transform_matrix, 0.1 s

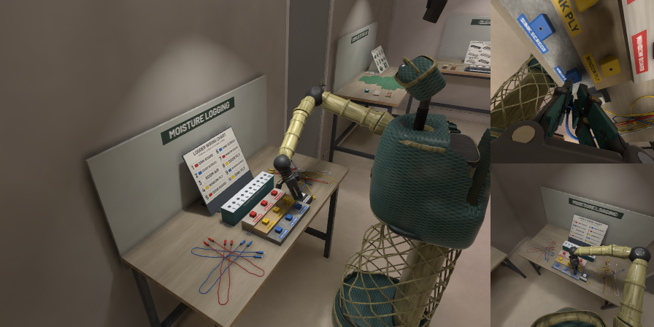R 548 72 122, -32 -21 -92, 55 -83 0, 11. Base. Camera 210 1427 1166, 36 -77 -52, -92 -40 -5
matrix: 0.770 0.554 -0.316 0.548 0.511 -0.833 -0.214 0.072 -0.381 0.004 -0.924 0.122; gripper: 0.011
base: 0.000 0.000 0.000

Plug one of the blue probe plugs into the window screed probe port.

matrix: 0.768 0.554 -0.321 0.553 0.514 -0.833 -0.207 0.077 -0.382 -0.005 -0.924 0.115; gripper: 0.000
